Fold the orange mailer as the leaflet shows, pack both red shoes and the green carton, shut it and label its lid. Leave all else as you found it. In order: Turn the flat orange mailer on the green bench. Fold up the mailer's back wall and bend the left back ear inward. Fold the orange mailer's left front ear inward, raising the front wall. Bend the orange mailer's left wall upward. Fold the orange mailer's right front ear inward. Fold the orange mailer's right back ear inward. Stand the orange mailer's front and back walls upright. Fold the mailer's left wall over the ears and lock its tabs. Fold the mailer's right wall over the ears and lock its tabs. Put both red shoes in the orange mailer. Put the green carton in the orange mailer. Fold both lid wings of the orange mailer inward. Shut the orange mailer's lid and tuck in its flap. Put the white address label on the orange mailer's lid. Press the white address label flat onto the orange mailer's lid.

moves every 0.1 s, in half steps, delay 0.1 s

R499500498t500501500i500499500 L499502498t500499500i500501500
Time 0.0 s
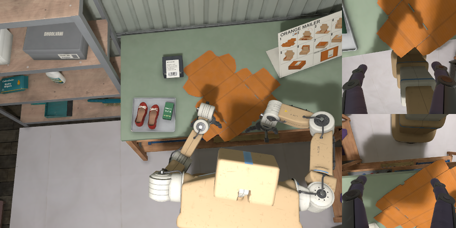C571 R576921365500600500400500508126t500426646i500574647e617826343 L505916374500600500600500492126t500575646i500426647e473878317

R500480512508498502500t500512500i500488500 Lt500488500i500512500
R501446534519494505500 Li500512500
R501420550526492508500t500510499i500490499 Lt500489500i500511500
R502414555527492507500t500507499i500490499 Lt500493500i500511500
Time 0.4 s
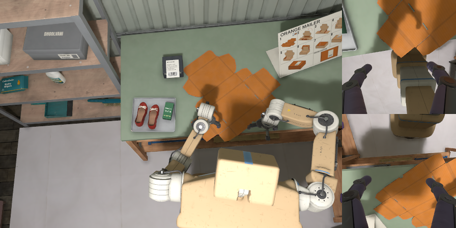C571 R576911371496599511400496504107t500438646i500561647e622821343 L505916374500600500600500492108t500562646i500438647e473878317

R501416553527492507500t500506500i500489500 Lt500494500i500511500
R501414553528490509500t500506500i500488500 Lt500495500i500511500
R501414553530490508500t500506500i500488500 Lt500494500i500511500
R501414553530492508500t500507500i500488500e529458486 Lt500493500i500511500
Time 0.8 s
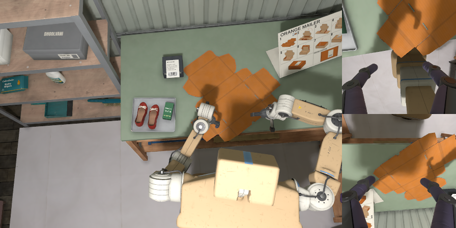C571 R576893383489595530401490496086t500446646i500548647e629812340 L505916374500600500600500492087t500555646i500451647e473878317

R499416554528492509500t500508500i500488500e526460485 Lt500492500i500511500
R501416553528490509500t500508500i500489500e527462482 Lt500492500i500512500
R501416553528490509500t500508500i500495500e527472482 Lt500492500i500505500
R501416553527492507500t500508500i500495500e523478484 Lt500492500i500505500
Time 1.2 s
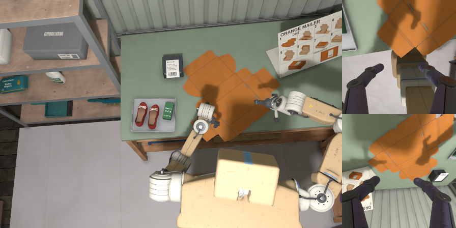C571 R576875395481586547402486487064t500455646i500536647e635804337 L505916374500600500600500492065t500545646i500464647e473878318

R502416555528492509500t500508500e524478481 Lt500493500i500503500
R502416555530492508500t500502500i500495499 Lt500499500i500502500
R500438539522494506500t500510498i500482496 Lt500493499i500513498
R499468519511496503500t500504500i500495500 Lt500495500i500501500
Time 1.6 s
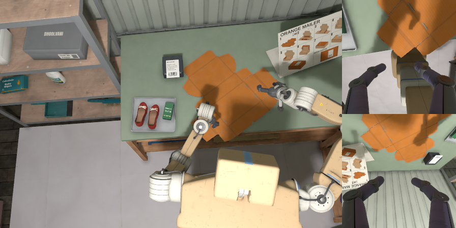C571 R576858406474575561403484479049t500463646i500529646e638800334 L505916374500600500600500492054t500539646i500468647e473878318

Rt500512499i500488498 Lt500495500i500499500
Rt500500501i500510502
hold
hold
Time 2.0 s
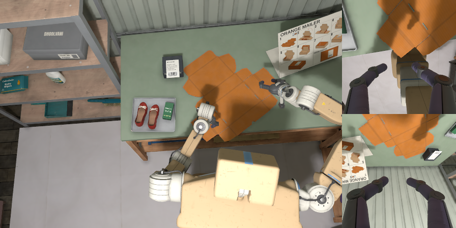C571 R576857407473574562404484478044t500468646i500529646e639800333 L505916374500600500600500492050t500534646i500468647e473878318

R498502497
R497504495t500499500 L498502497
hold
hold
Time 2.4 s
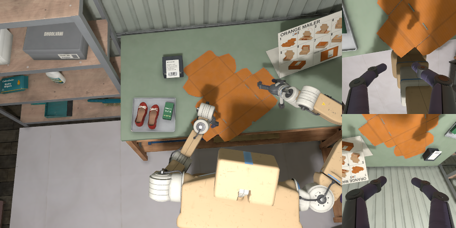C571 R576858407473574562404484478050t500467646i500533647e639801333 L505916373500600500600500492050t500534646i500467647e473878317

hold
L498500501503502501500
L496496516511510503500
L493488543522524506500
L491474575535540512500
L491458603549556520500
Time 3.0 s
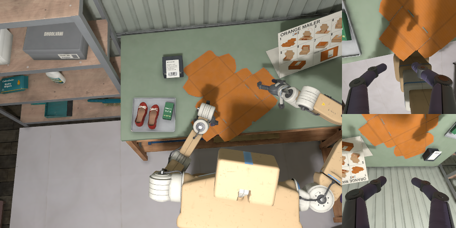C571 R576858407473574562404484478050t500466646i500533647e639801333 L504914380497599510598505481050t500534646i500467647e470877320

L495440623562574526500
L508422632567590535500
L522406629571604546500
L538402612571616558500
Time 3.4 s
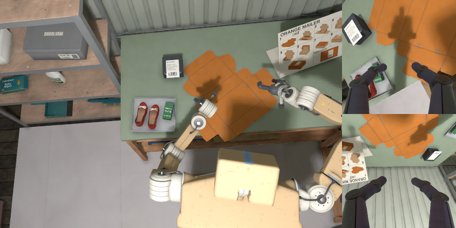C571 R576858407473574562404484478050t500466646i500533647e639801333 L504900407495584553570541442050t500534646i500467647e460871331

L548410586568628569500
L550430554563634579500
L540464516552634585500e409422542
L518492487544634590500e407410536
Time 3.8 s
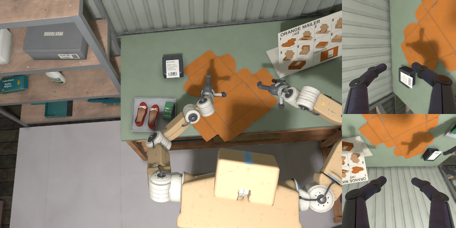C571 R576858407473574562404484478050t500466646i500533647e639800333 L514883424521556580480583448050t500534646i500467647e443857342

L487502466534628587500e407400527
L461488453528618576500e412392519
L444458447527610565500e415382510
L431438438522602554500e422380497
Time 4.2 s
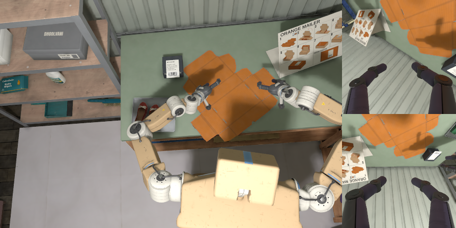C571 R576858407473574562404484478050t500466646i500533647e639800333 L512881417551560561418555516050t500534646i500467647e425836345

L425434430516588544500e434388485
L418436423512580537500e439396475
L419444420505568529500e450416469
L423450420501558522500e455432466
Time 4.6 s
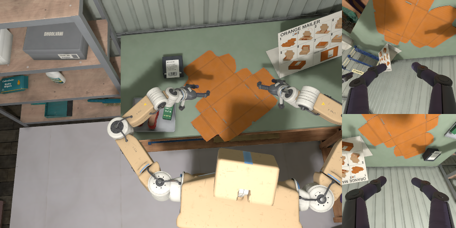C571 R576858407473574562404484478050t500466646i500533647e639801333 L496868402561571535431526568050t500534646i500467647e411816340

L433454425499548514500e464444466
L448464435498538508500e473456469
L461472449498528504500
L474482464497520502500
